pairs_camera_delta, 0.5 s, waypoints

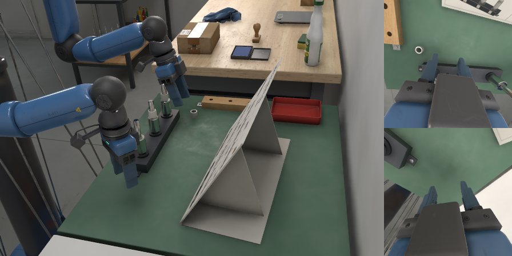R -162 115 915, 7 84 54, 57 41 -71, 56. L -33 -92 1163, 34 85 41, -35 52 -78, 46. Base. Camera 669, -7 -84 -54

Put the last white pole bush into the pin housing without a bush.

R: position x=+0 y=+0 z=+0 | L: position x=+39 y=+6 z=+110 rotation rx=+1.5 ry=+16.4 rz=+10.2 | base forward=+0 left=+0 turn_left=+0.0
